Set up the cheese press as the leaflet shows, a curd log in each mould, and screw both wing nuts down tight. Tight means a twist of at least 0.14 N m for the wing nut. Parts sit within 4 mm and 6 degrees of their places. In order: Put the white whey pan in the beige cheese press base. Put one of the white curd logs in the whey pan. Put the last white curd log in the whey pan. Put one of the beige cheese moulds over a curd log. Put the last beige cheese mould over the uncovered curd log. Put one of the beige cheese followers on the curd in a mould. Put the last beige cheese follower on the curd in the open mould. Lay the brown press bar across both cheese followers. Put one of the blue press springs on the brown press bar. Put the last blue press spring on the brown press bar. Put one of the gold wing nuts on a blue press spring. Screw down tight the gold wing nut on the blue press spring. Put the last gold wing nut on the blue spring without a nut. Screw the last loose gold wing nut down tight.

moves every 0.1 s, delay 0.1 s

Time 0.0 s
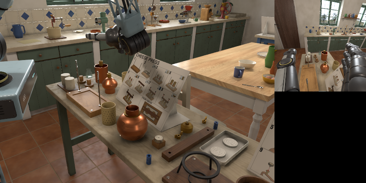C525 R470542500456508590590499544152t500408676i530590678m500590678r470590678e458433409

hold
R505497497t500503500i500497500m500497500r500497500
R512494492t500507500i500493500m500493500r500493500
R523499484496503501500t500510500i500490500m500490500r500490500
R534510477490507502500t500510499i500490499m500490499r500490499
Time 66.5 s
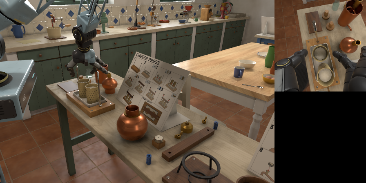C525 R427598531479586546592501540079t500448676i530625657m500550678r470625657e479457427

R477491524499511500500t500511500m500489500
R471488532500513500500t500512500m500488500
R469486537500515499500t500503500m500496500r500499501e497514535
R470485540500516499500r500500499
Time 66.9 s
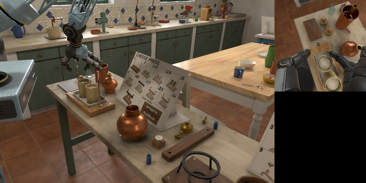C525 R416594543488587548598501522057t500459676i530624657m500539678r470625657e478460439

R471485542501516499500t500502500m500499500r500500499
R474484545501516499500m500497500r500501500
R478485547500517499500t500507499i500496503m500490499r500498502e476504544
R483484548500517500500t500502500i500501500m500498500r500501500e476505541
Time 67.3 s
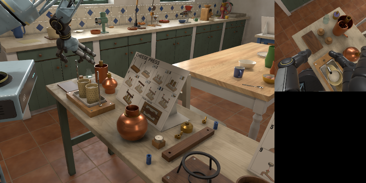C525 R405587562501587550600501498052t500460676i530624658m500536678r470624657e469462457

R490485549500516500500t500503500i500501500m500497500r500500501e476506538
R497486550500516499500t500501500m500502501r500501499e476507536
R502493552501517499500e477513537
R506501551501517499500e478518538
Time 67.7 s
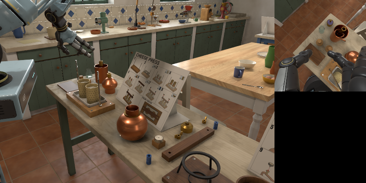C525 R402582583512587548596501473049t500462676i530624658m500535678r470624657e459466473

R506518543501516499500i500502498
R505534533500516499500
R502547520501517499500
R500552509501516499500
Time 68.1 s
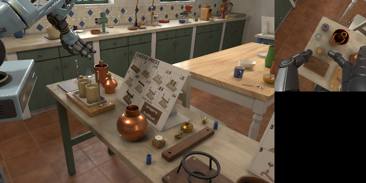C525 R404592598522587543589501454049t500463676i530623659m500535678r470625657e452475485

R500551501501515499500
R500546499501514499500
R500536499500511499500e491527518
R500524499500508499500
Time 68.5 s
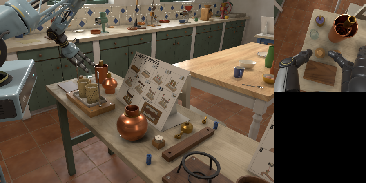C525 R404614599533587537575500434049t500463676i530623659m500535678r470625657e445491499

R501512499
hold
hold
R500500500
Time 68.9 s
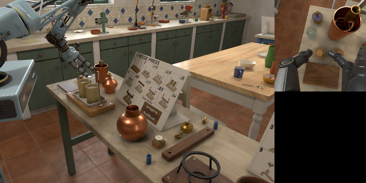C525 R404617599534587537573500432049t500463676i530623659m500535678r470625657e444493501

hold
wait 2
R500508499t500503500i500502498m500496500
R499517500t500505500m500494500
R499525500
